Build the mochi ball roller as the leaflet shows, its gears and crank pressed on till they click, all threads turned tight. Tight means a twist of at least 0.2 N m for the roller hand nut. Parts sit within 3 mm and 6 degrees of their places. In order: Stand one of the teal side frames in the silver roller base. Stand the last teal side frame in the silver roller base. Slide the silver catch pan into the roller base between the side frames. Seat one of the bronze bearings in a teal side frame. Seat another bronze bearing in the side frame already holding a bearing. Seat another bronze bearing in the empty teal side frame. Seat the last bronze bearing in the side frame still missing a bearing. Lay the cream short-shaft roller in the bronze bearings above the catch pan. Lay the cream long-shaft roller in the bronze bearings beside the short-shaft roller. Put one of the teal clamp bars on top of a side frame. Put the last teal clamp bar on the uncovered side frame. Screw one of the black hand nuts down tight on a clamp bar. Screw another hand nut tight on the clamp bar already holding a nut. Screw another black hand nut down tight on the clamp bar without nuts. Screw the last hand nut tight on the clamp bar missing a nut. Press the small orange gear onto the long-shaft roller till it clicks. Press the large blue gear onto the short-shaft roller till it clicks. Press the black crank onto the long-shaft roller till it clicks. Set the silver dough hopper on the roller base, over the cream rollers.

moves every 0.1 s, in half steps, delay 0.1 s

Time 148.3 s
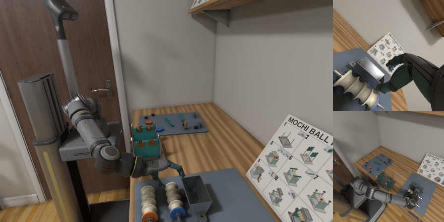C521 R500610376549587504586451510055t513506605i520573606m506573606e411561429

R491548508502494503500
R482548517502492508500
R484536516501494506500
R492520509
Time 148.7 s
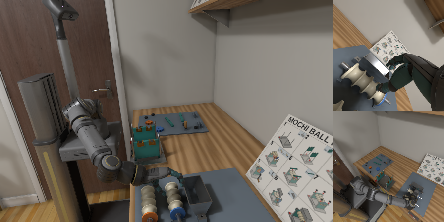C521 R498618377547588506587453512055t513506605i520573606m506573606e410564428

hold
hold
hold
R501504506
R503510510
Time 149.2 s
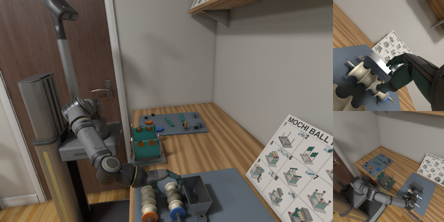C521 R498619378546588507587453513055t513506605i520573606m506573606e410564428

R502518508
R501524506
R502532503
R504538502
